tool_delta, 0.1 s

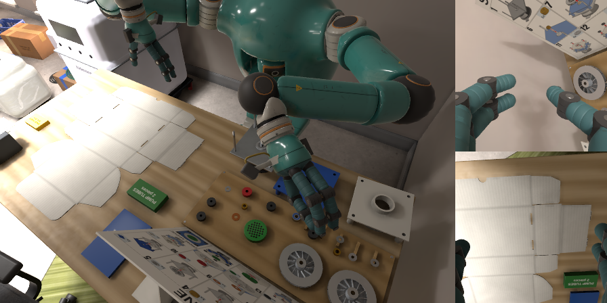R -256 449 712, 0 100 0, 83 0 -55, 126, tips 0 -75 146, 12 74 147, -12 74 147. L 116 419 196, 36 50 -79, -18 87 46, 32, tips 0 25 146, 12 -24 147, -12 -24 147. Base. Camera 1406, -5 77 64, 100 7 0

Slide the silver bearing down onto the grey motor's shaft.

R500500500 L494508499491500508501t500500500i500499500m500499500 B500500500
